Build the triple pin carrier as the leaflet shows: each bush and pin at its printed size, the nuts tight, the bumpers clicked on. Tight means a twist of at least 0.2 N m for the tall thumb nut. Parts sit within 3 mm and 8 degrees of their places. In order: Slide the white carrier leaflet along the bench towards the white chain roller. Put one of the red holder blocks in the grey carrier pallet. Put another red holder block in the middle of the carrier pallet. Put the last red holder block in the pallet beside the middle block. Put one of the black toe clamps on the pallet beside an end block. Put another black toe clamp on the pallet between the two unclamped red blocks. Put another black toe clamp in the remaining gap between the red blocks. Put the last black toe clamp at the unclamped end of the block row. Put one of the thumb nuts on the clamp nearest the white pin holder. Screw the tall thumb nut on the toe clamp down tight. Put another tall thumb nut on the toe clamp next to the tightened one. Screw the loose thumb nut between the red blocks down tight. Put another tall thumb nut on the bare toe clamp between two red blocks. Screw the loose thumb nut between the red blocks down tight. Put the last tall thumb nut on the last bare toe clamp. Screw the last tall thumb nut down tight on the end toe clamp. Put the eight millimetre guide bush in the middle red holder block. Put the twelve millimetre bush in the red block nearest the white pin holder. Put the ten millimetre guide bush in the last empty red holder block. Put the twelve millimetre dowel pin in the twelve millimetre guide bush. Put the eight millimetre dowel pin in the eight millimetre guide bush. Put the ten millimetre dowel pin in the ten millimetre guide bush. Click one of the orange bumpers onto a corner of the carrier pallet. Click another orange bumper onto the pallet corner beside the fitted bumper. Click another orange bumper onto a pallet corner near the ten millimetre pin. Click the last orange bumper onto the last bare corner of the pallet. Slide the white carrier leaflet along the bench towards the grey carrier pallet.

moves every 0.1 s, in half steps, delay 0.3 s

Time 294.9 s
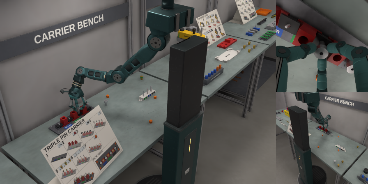C531 R398771654500600500553500585024t500479650i517510650m482510650e469704646

R501504501500478500500t500508497i489494495m512493494
Rt500515493i480489488m521488488
Rt500519491i477487485m524486485
R500504500500510500500
R500504500500530500500
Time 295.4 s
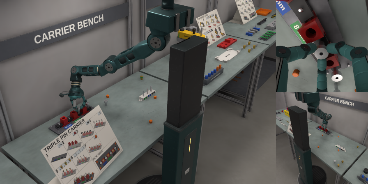C531 R398771654500600500511500599022t500480650i515509650m483510650e458690650

R501504501500546500500
R500504500500556500500
R500504500501570499500
R500504500501582499500
R500504500500588500500
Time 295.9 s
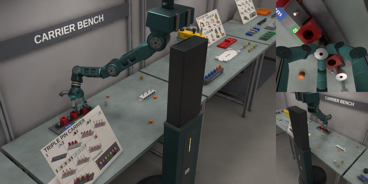C531 R398771654500600500529501596020t500481650i515508650m484509650e463697649

R500504500500590500500
R500504500500590500500
R500504500501584501500
R497504500500554503500
R497502500
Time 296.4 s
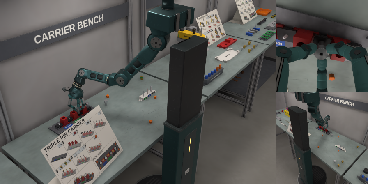C531 R398771654501600500586499550020t500481650i515508650m484509650e475710642

hold
hold
R497504500500524500500
R497504500500542500500
R497502500501530501500
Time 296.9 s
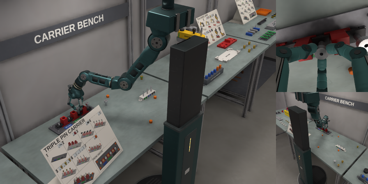C531 R398771654500600499599500513020t500481650i515508650m484509650e479714639

hold
R497504500500502500500
hold
Rt500513493i483490490m518489490
Rt500505498i494496497m506496497
